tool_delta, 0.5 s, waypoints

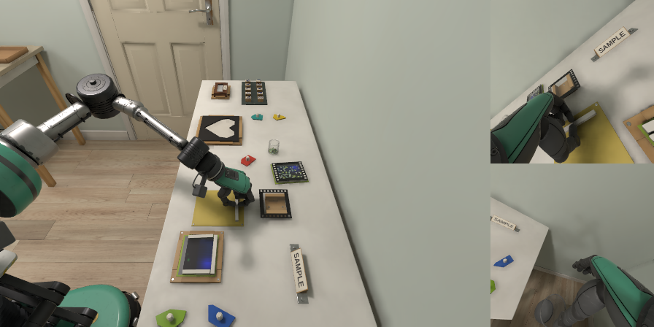R -160 366 8, 0 100 -1, 95 0 -30, 96, tips 15 -12 123, 21 106 124, 4 106 125, -13 107 122, -28 104 102. L -16 604 470, 0 100 0, -100 0 -6, 0, tips 18 -35 106, 19 -54 108, 6 -44 69, -10 -40 61, -21 -39 55. Base. Camera 1410, 1 68 73, 100 -1 0

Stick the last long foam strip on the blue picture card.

R500500500t500500500 L555554467500500500501t500497499i501502498m500499498r500499499l500499499 B500500500
